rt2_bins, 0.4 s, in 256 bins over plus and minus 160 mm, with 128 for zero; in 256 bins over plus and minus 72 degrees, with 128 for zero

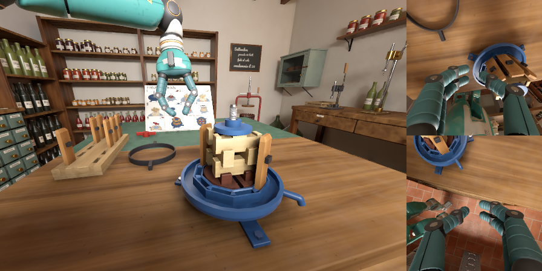R 440 -217 203, 21 34 -92, 82 -58 -3, 17, tips 0 -18 146, 12 17 147, -12 17 147. L 533 262 188, -15 -17 -97, 44 -89 9, 17, tips 0 18 146, 12 -17 147, -12 -17 147. Base. Head 24 17. Camera 193 38 241, 87 39 -30, 41 -91 0

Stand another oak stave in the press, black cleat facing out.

0 128 128 128 128 128 128 220 128 128 128 128 128 128 128 128 128 130 190 127 130 128 210 220 128 128 128 128 128 128 128 128 128 128 128 128 128 128
